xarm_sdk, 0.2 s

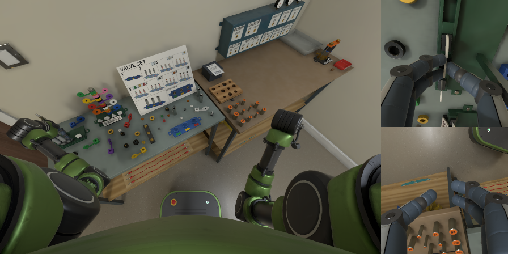R 384 -391 915, 0 0 -100, -37 93 0, 20, tips 0 -19 145, 12 18 147, -12 18 147. L 439 682 827, 2 -4 -100, 86 50 0, 0, tips 0 9 145, 12 -6 146, -12 -5 146. Base. Head 0 60. Camera 99 1 1551, 50 0 -87, 0 -100 0
right.set_servo_cartesian([383.6, -390.8, 915.1, -179.8, 0.0, -158.1])
right.set_gripper_position(135)
right.move_thumb(0.0, -19.4, 145.3)
right.move_index(11.5, 17.7, 146.7)
right.move_middle(-11.5, 17.7, 146.7)
left.set_servo_cartesian([438.6, 681.6, 827.2, -180.0, 2.5, 120.2])
left.set_gripper_position(0)
left.move_thumb(0.0, 8.9, 144.6)
left.move_index(11.5, -6.0, 145.9)
left.move_middle(-11.5, -5.3, 146.1)
base.move(0.0, 0.0, 0.0)
head.move(-0.1, 60.0)

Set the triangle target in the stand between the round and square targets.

right.set_servo_cartesian([383.4, -391.0, 915.2, -179.8, 0.0, -158.1])
right.set_gripper_position(137)
right.move_thumb(0.0, -19.4, 145.7)
right.move_index(11.5, 18.2, 147.0)
right.move_middle(-11.5, 18.2, 147.0)
left.set_servo_cartesian([438.5, 679.4, 828.0, -179.9, 2.5, 120.2])
left.move_thumb(0.0, -2.7, 139.5)
left.move_index(11.5, 1.4, 142.8)
left.move_middle(-11.5, 3.7, 142.1)
base.move(0.0, -0.1, 0.0)
